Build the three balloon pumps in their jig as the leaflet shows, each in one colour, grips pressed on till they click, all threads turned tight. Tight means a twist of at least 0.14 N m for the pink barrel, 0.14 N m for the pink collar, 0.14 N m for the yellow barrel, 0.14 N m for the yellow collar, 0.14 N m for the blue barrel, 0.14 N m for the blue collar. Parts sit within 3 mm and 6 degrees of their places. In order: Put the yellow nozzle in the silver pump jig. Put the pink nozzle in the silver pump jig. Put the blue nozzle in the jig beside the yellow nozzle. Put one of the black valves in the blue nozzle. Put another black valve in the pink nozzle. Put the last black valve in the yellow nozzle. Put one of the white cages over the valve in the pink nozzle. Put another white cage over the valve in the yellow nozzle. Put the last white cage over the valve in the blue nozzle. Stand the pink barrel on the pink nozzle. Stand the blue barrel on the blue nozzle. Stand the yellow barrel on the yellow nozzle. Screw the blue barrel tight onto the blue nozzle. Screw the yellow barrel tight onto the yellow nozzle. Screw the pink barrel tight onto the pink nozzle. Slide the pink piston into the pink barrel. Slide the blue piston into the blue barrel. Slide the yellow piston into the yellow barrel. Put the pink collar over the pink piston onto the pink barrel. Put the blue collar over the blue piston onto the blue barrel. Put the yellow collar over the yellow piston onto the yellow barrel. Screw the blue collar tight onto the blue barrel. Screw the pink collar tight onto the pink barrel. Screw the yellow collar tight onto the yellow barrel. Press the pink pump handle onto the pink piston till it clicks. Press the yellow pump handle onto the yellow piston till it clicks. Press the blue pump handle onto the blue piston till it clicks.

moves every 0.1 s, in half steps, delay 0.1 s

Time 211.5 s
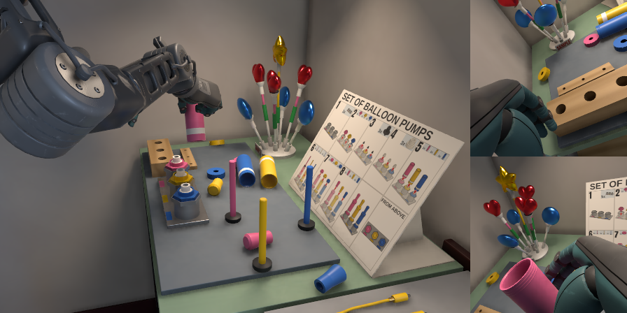C523 R472574493468567567593509535038t515519624i524572625m507572625r490542556e448533363 L411601557500600500410500456032t515477624i524430626m507430625r490460566e307524520

R425536559557518506500
R442558545543514503500
R465574525525508503500
R489572508511504501500
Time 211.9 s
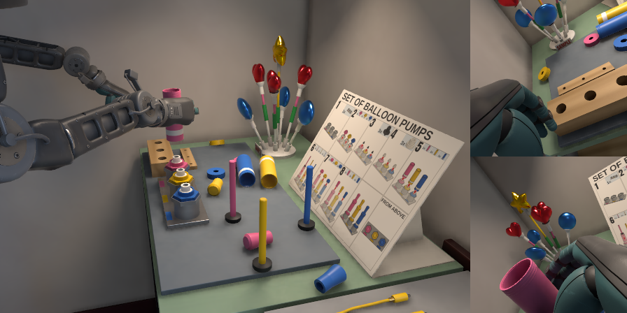C523 R458581505475538589596501527038t515519624i524572625m507572625r490542556e418549371 L410601557500600500410500456032t515477624i524430626m507430625r490460566e307524520

R500560500
R500540500
R499518502t505536488i498483496m499484495r500501500
hold
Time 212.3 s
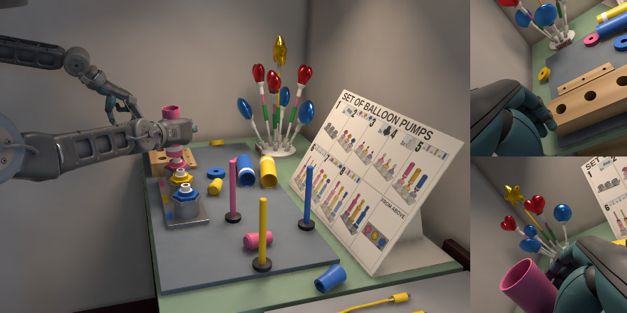C523 R457591505475535590597501526038t515519624i524572625m507572625r490542556e411551376 L411601557500600500410500456032t515477624i524430626m507430625r490460566e307524520

hold
hold
R503506499496502500500
R507514499492502498500
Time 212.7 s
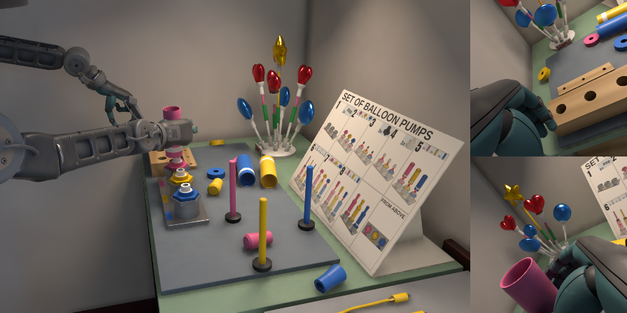C523 R458592505476536590597501526038t516520624i524573625m507573625r490543556e411552376 L411601557500600500410500456032t515477624i524430626m507430625r490460566e307524520

R506518501492502498500
R504516500494502499500
R502514501
R500512500
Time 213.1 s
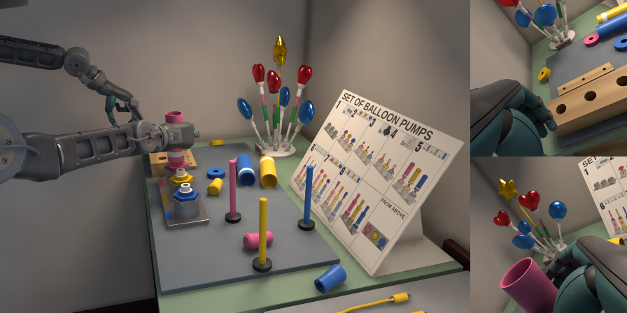C523 R459595505477540589597502524038t516520624i524573625m507573625r490543556e411552377 L411601557500600500410500456032t515477624i524430626m507430625r490460566e307524520

R500508500
Rt502535488i498481495m499483494
hold
hold
R500500500500500500500
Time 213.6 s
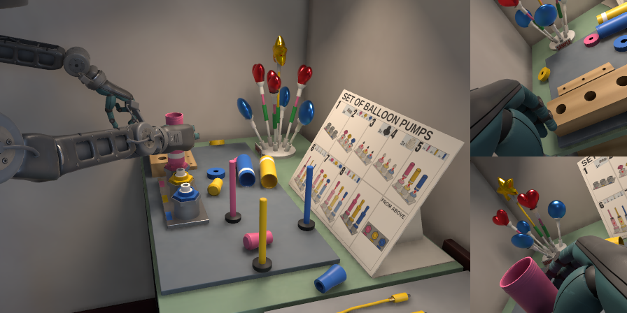C523 R459596505477540589597501524038t516520624i524573625m506572625r490543556e410552378 L411601557500600500410500456032t515477624i524430626m507430625r490460566e307524520

hold
hold
hold
R500500500
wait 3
Rt501525493i498487497m499488496 Lt500507500i500493500m500493500
Rt500507499i499496499m500496499 Lt500516500i500484500m500484500
Rt500499500i500501500m500501500 Lt500514500i500486500
Rt500497500i501504500m500503500
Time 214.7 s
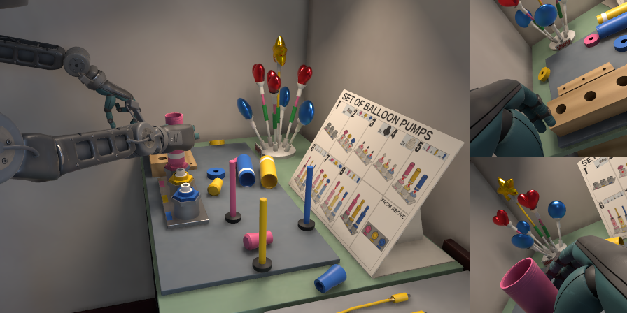C523 R459596505477540589597501524040t516518624i524573625m506573625r490543556e410552378 L411601557500600500410500456053t515487625i524419626m507419625r490460566e307524520

Rt500495500i500506500m500505500
Rt500490500i500511500m500512500r500498505
Rt500492500i499507500m500508500r500497506
Rt499497500r500497507
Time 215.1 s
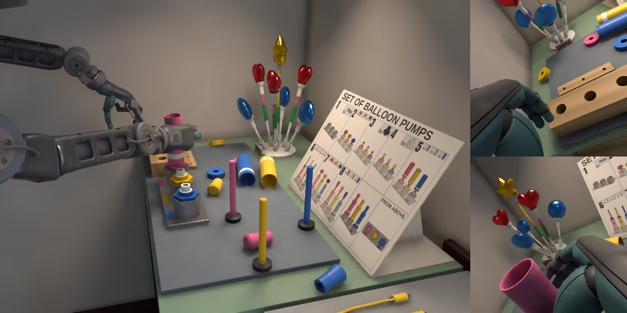C523 R459596505477540589597501524057t516510624i524582625m506582625r490542558e410552378 L411601557500600500410500456063t515492624i524414626m507414625r490460566e307524520

Rr500499505
Rr500500504
R502496496t500501500 L505500498
R507486477 L526498488499504497500
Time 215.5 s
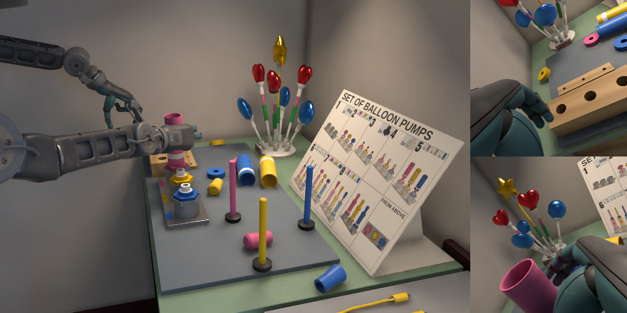C523 R459596505477540589597501524059t515509624i524584625m506584625r490540565e410552378 L411601557500600500410500456063t515492624i524414626m507414625r490460566e307524520

R513474451498500499500 L552496476495508496500
R527464422492498498500 L579496465493512492500
R537460405487496496500 L598494459492514489500
R551466391478494494500 L613492455490516488500
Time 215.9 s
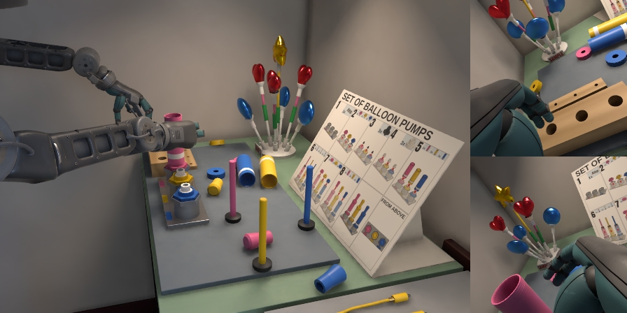C523 R462590493477543587597501525059t515510624i524584625m506584625r490540566e413549368 L422600552504600497408502461063t515492624i524414626m507414625r490460566e311529523

R557476383472492493500 L619490451490518488500
R560480380469492491500 L622490450488520488500
R560480380469492490500 L622490450488518488500
R558480381469490490500e573380424 L621492452487518489500
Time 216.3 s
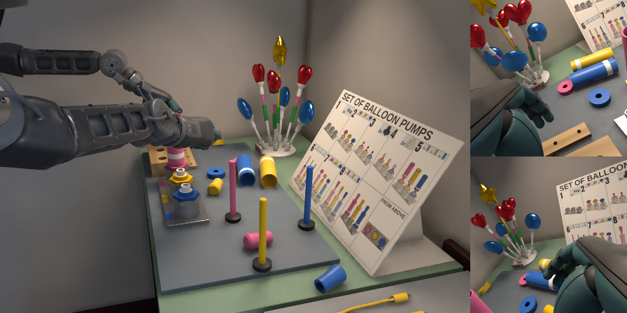C523 R474585469476561576596501529059t515510624i524584625m506584625r490540566e429533348 L447598541511599488404507473063t515492624i524414626m507414625r490460566e326541530

R558482381469490490500e563374435 L622492450487518489500
R560480380469492490500 L624490451487518489500
R558482381469492490500 L622490450487518489500
R558482381469490490500 L620494454486518491500
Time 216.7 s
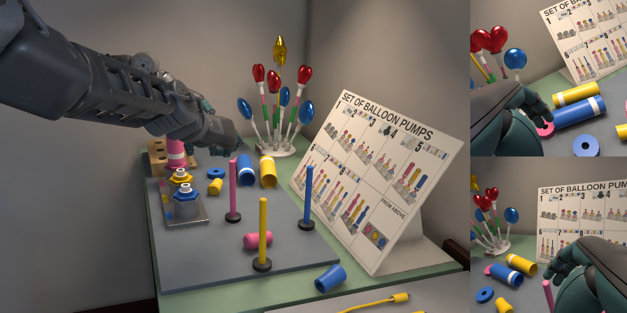C523 R486581444478577560594501534059t515510624i524584625m506584625r490540566e440509334 L471597531515596479402512484063t515492624i524414626m507414625r490460566e347549535

R558482381469490487500 L619500460486518491500
R560482382469492487500 L610520485488514492500
R556484385470492488500 L591542509494508495500
R556482385471492486500 L565556527497504496500
